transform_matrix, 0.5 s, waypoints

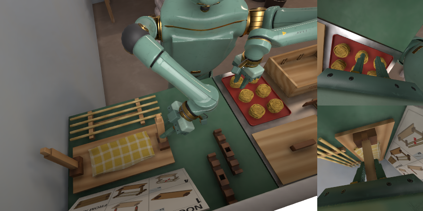R 627 -185 126, 22 -70 -68, 96 29 1, 25. L 404 149 118, 2 -1 -100, -90 -43 -1, 30. Base. Camera 891 -143 731, -53 -8 -84, -2 100 -9
right matrix: -0.191 0.956 0.223 0.627 0.649 0.293 -0.702 -0.185 -0.736 0.011 -0.677 0.126; gripper: 0.025
left matrix: 0.430 -0.902 0.020 0.404 -0.902 -0.431 -0.010 0.149 0.018 -0.013 -1.000 0.118; gripper: 0.030
base: 0.000 0.000 0.000

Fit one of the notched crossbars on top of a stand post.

right matrix: -0.193 0.957 0.218 0.627 0.648 0.291 -0.704 -0.186 -0.737 0.006 -0.676 0.125; gripper: 0.050
left matrix: 0.430 -0.902 0.022 0.404 -0.903 -0.430 -0.006 0.148 0.015 -0.017 -1.000 0.117
